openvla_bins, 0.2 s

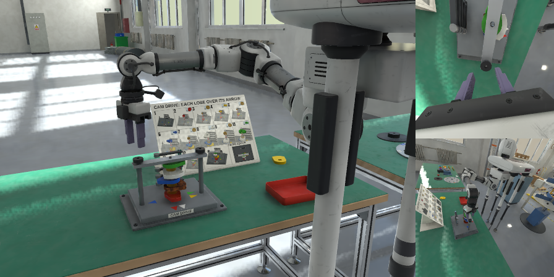R -213 8 1059, 2 95 30, 69 20 -69, 46. Base. Camera 1383, -2 -95 -30

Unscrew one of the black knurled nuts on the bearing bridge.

129 136 130 128 129 128 106 128 128 128
